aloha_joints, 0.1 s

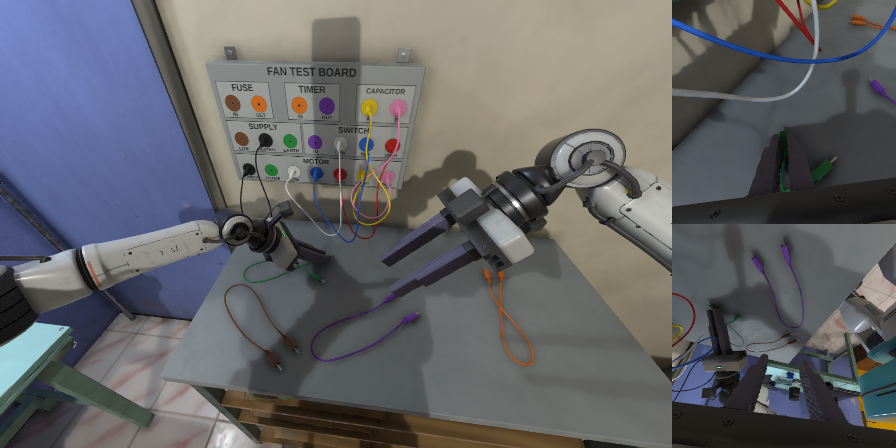R joints 60 53 -47 113 -70 79 140, 402 -93 196, -6 71 -71, -100 -9 0, 49. L joints 70 35 -86 83 -91 37 -21, 598 38 17, 34 -62 -71, -87 -49 0, 11. Torso joints 305. Base. Head 0 40. Camera 155 0 503, 77 0 -64, 0 -100 0
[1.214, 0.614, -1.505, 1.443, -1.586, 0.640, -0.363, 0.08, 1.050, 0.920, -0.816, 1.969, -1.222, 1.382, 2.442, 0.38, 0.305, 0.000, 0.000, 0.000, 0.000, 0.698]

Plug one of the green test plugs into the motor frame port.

[1.219, 0.618, -1.504, 1.450, -1.584, 0.646, -0.359, 0.00, 1.050, 0.920, -0.815, 1.969, -1.222, 1.383, 2.441, 0.38, 0.305, 0.000, 0.000, 0.000, 0.000, 0.698]
